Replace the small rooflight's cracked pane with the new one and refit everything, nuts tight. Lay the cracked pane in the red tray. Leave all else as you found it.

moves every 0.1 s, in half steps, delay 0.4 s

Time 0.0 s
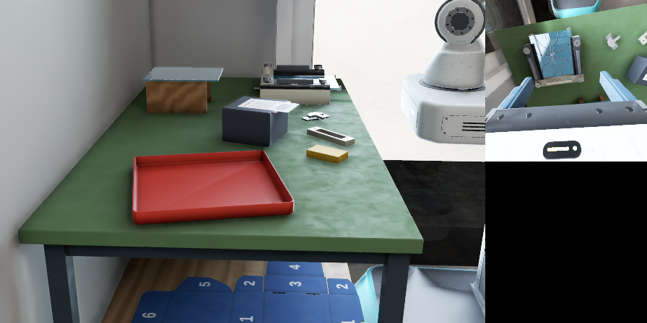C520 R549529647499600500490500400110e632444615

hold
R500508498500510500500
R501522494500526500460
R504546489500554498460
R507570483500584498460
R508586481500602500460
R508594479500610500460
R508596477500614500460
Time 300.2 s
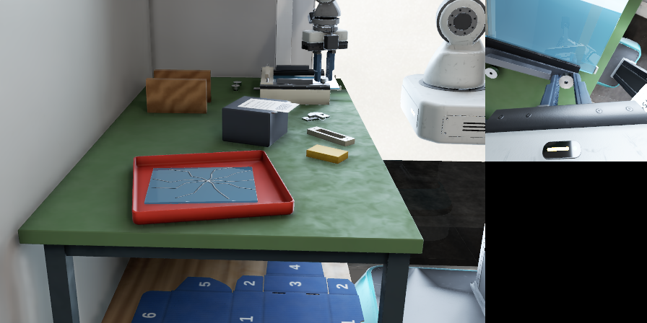C520 R554587637500600500597500524022e600449624

R498500500500620500500
R498500500500622500500
R498500500500622500500
R498500500500622500500
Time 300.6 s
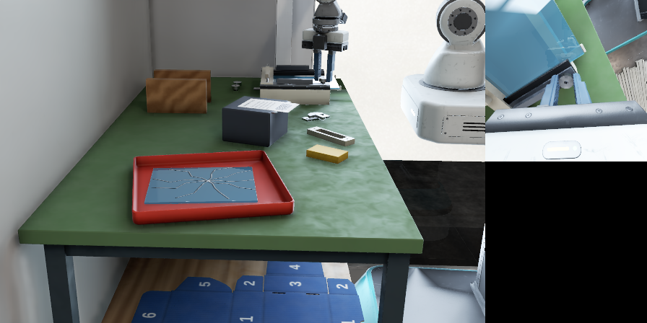C520 R554587637500600500586500449022e600449624

R498500500500622500500
R498500500500622500500
R498500502500622498500
R498500502502622498500
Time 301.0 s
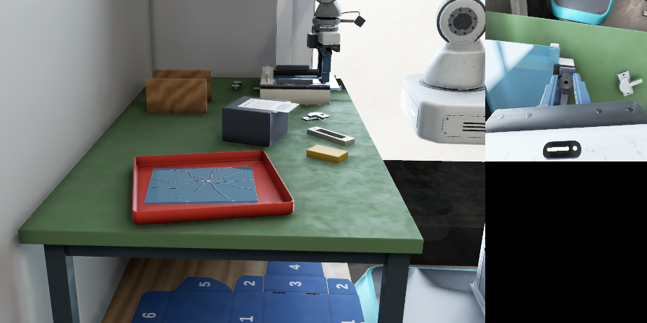C520 R554587637500600500516500401022e600449624

R498500502502622500500
R498500502502622500500
R498500502502622500500
R500500502502622500500
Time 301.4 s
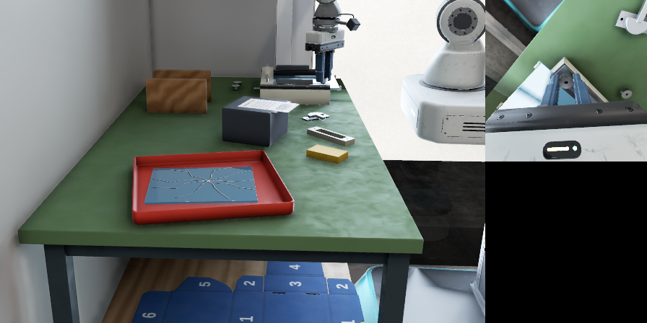C520 R554587637500600500434500425022e600449624

R500500502502620498500
R500500502502620498500
R500500502502622498500
R500500500502622498500
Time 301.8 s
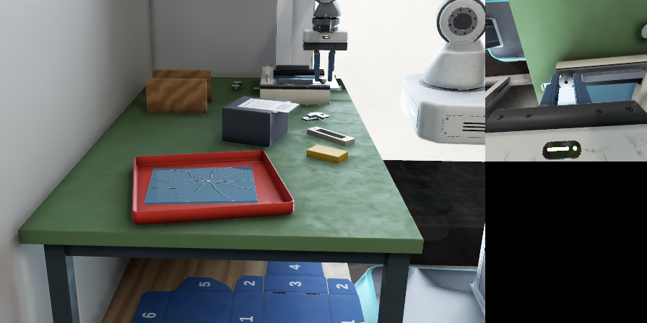C520 R554587637500600499401500515022e600449624

R500500500500614498510
R500500500500572500506
R500500500500528500500
hold
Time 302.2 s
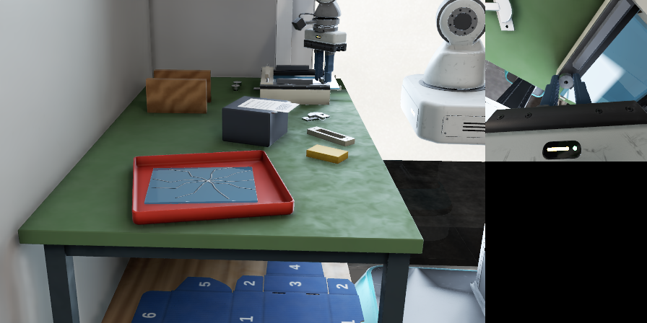C520 R554587637500600500449500586022e600449624

R500500500500492500500
R500500500500450500500
R500498500500406500500
R500498500500384500500
